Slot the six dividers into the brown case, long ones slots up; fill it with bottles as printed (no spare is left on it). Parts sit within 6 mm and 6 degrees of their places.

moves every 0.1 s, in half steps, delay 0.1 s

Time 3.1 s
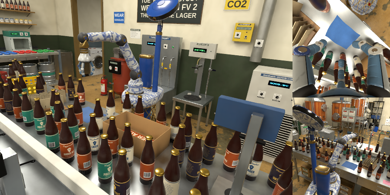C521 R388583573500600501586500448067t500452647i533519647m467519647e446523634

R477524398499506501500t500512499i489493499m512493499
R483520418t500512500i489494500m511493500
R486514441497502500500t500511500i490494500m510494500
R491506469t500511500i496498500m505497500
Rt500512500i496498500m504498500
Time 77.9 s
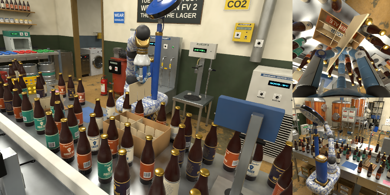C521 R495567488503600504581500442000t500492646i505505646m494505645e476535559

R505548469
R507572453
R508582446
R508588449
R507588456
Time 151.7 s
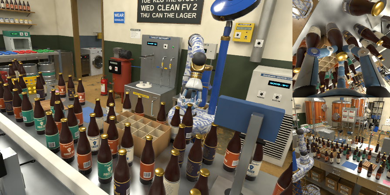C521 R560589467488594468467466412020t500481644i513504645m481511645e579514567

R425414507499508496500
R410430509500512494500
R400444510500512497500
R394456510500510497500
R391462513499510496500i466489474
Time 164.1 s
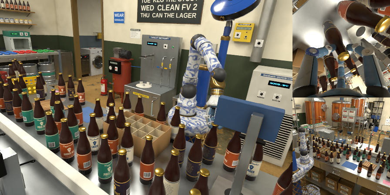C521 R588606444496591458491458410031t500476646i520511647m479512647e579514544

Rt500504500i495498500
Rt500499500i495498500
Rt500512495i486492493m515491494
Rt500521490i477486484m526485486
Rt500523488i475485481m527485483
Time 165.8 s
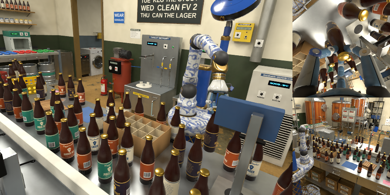C521 R584582445497594466490466407022t500483645i516507646m480510646e578513549

R421424523500518497500
R412438523500518497500
R404450523499518496500
R398456526499520496500t500525485i465483471m536483474
R398464526500520497500
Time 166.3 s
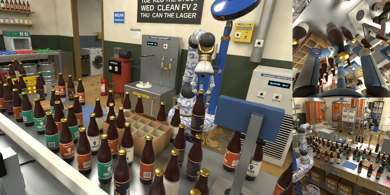C521 R564566451496594466477466409022t500483645i516507646m480510646e577513554

R398468526500518497500
R397474525500516497500
R395478523500516497500
R395482523500518497500i465486472
R393486523500518497500
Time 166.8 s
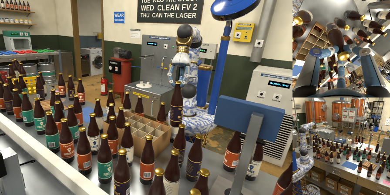C521 R534559458494594466460467414021t500484645i516506645m481511646e574513551

R394490522499518496500
R394496522499518496500
R394502522499518499500
R394510522499516499500t500523486i464486472m536482473e471512455
R398522520499512499500
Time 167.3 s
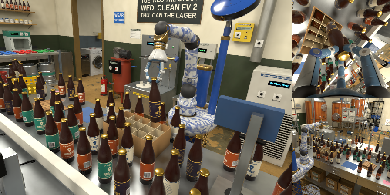C521 R509558463492594467448468421021t500484645i515506645m481511646e568514543

R401532517
R408538519
R418542517499502501500t500523487
R443538512i463487471
R466526509
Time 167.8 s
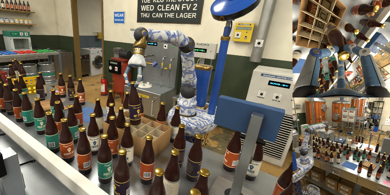C521 R484567468491594467443468424021t500484645i515506645m481511646e558519532

R484510504
R496500501500500500500
hold
Rt500522487m537482472
R501496501
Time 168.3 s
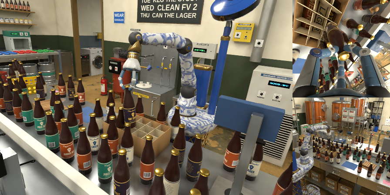C521 R479571469491594468443468424020t500484645i515507645m480511646e555520530

hold
R501498501t500521487i462487470
R501502501
R501506501
R501508501
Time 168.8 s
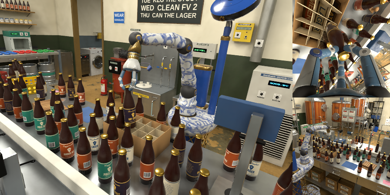C521 R479572469491594468443468424020t500484645i515507645m480511646e555520530

R503508503t501521488m537482471
R503506503
R501506501
R501506501
R500506500t501520488i461488469
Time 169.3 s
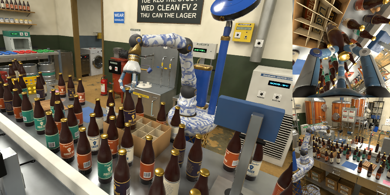C521 R479575469491594467443468424020t500484645i515507645m480511646e556520530

R499502499
R497500497
R496498496
R497498497t501519489m537483472
R499500499
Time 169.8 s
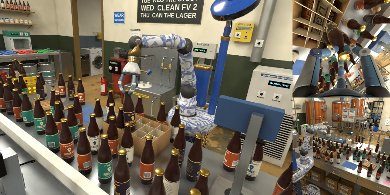C521 R479577468491594468443468424020t500484645i515507645m480511646e555520530

R497502500
R496500504
R494498506
R494496506
R494498506
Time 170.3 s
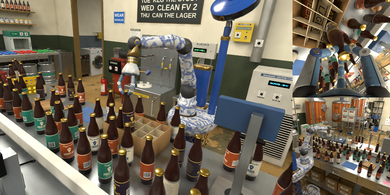C521 R478577468491594468443468424021t500484645i515507645m480511646e555520529

R496500504
R499504504t501518490i460488468m538483471
R500506503
R500504503
hold
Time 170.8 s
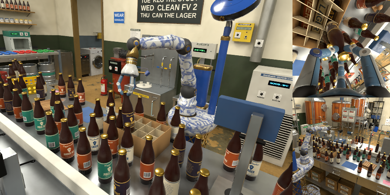C521 R477579469491594467443468424021t500484645i515507645m480511646e554521529

Ri461488469
hold
hold
R511502497503500506500
R521506493506500511500t501517491i460488468
R528508491506500514500
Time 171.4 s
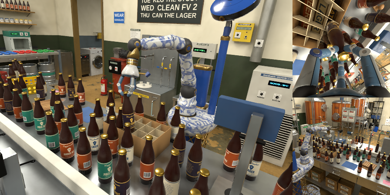C521 R478580469489594469444468424021t500484645i515507645m480511646e555520529

R527510493506500514500
R523516494504500513500
R520524494504500510500
R511540497503500506500
R504556499
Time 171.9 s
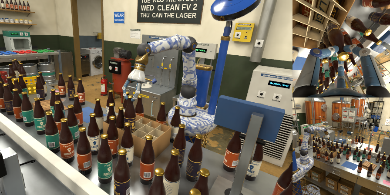C521 R483586467479594473447466422021t500484645i514508645m480510646e562518532

R501564501
R501562501
R501548501
R501534501t501516492m539485471
R501524501
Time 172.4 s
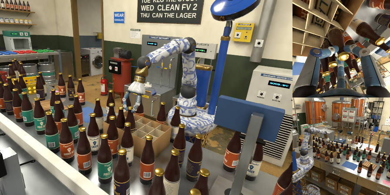C521 R483602467479594473447466422021t500484645i514508645m480510646e560519530

R501516501
R500508500
hold
R501498501i461488468
Rm540485470
R501500501t500512494i468487476m530486480
Rt500504498i488497494m512496495
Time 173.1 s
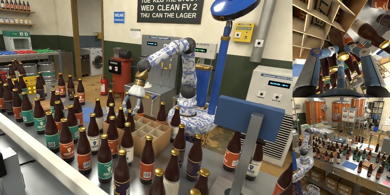C521 R484605467478594473447466422021t500484645i515508645m480511646e560519529

R500500500t500499500i500501500m500500501
Rt500499500i501501500m500501500
Rt500498500i501501500m499500500
Rt500497500i501500499m499500499
Rt500493500i505503499m496502499
Rt500490501i510506500m493505499
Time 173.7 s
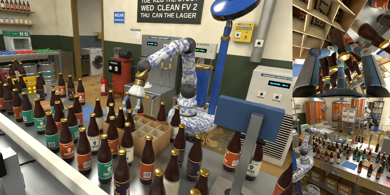C521 R484605467478594473447466422027t500481645i517509646m477512647e560519529

Rt500491501i508505501m495504500
Rm499502501
Rm502499501
Rm502499500
hold
hold
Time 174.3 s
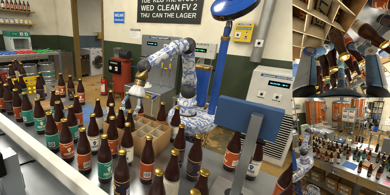C521 R484605467478594473447466422044t500470646i526514646m473515647e560519529

R500470500t500494500i505504500m496503500
R504440499
R521418493499498501500
R542416483499494501500
R569434470497490500500m499500500
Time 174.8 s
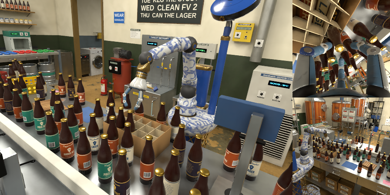C521 R486592466478594472448465422055t500464646i531518646m470518647e562518532

R589462461497488500500
R600488456496488501500
R604500454496488501500
R606506456496486499500
R604510454496486499500
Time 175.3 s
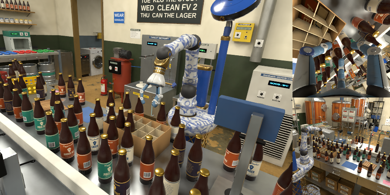C521 R511585455480592467457461418056t500464646i531518646m469518647e570515541

R603514456497488500500
R603516456496488501500
R603516456494488500500
R596514460496490499500
R575510467
